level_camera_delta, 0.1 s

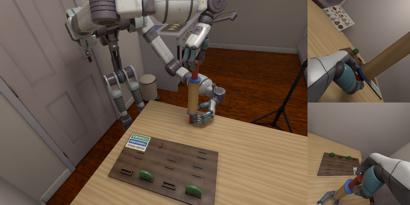R 154 370 693, 0 100 1, -78 1 -62, 37, tips 21 29 153, 34 87 154, 9 87 154. L 160 704 698, -97 11 -20, -20 0 98, 23, tips 22 -36 153, 30 -79 155, 6 -80 155. Base. Camera 773, -7 64 77, 99 11 0

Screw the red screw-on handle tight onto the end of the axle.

R500501500500461499510t500495500i500505500m500504500 L500501500500500500485t504464486i499524491m501512495 B500500500
